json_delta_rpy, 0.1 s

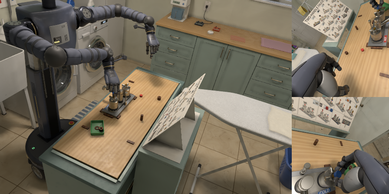R 531 8 999, 0 0 -100, 87 -49 0, 14, tips 15 30 124, 24 59 125, 6 59 125, -10 41 58, -22 41 53. L 482 436 1075, 0 0 -100, -84 55 0, 27, tips 15 -17 125, 15 -76 126, 6 -43 74, -10 -40 66, -22 -39 59. Base. Camera 1205 -856 1774, -39 72 -58, 83 55 12

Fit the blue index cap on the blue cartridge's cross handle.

{"right": {"position": {"x": 0.0, "y": 0.1, "z": -1.1}, "grip": 0.00}, "left": {"grip": 0.28}}
